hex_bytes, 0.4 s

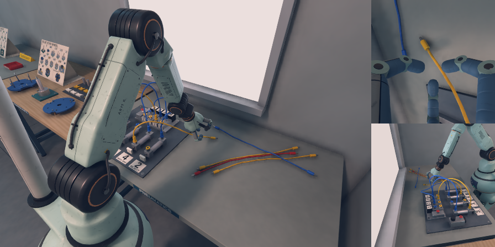R 79 621 746, 45 85 29, -85 50 -15, 30, tips 0 -23 133, 20 12 133, -20 12 132. Base. Camera 693, 0 60 80, 100 1 0

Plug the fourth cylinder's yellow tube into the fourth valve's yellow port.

82F78291F8007F5595C9F800800800800800800800800800800800800
